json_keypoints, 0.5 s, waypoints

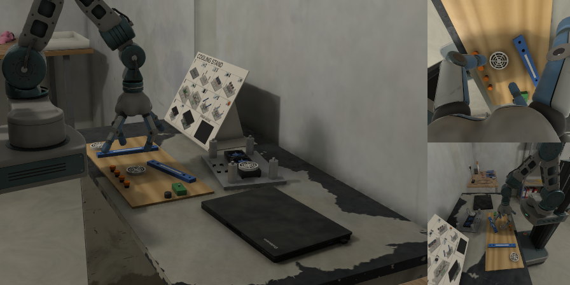R 363 80 102, 0 0 -100, 40 -92 0, 74, tips 0 -46 157, 124 0 138, 0 46 157, -124 0 138. Base. Camera -310 -1392 641, 51 80 -32, 84 -54 1
{"arm": {"points": [363.1, 80.2, 221.6, 344.1, 123.4, 101.8, 381.4, 37.6, 101.4], "thumb": [0.0, -46.3, 157.2], "index": [123.9, 0.0, 137.9], "middle": [0.0, 46.3, 157.4], "ring": [-124.1, 0.0, 137.9]}, "base": [0.0, 0.0, 0.000]}

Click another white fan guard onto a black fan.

{"arm": {"points": [362.3, 80.8, 146.7, 343.5, 123.9, 26.8, 380.7, 38.3, 26.5], "thumb": [0.0, -46.8, 157.1], "index": [123.7, 0.0, 138.2], "middle": [0.0, 46.0, 157.4], "ring": [-124.1, 0.0, 138.0]}}
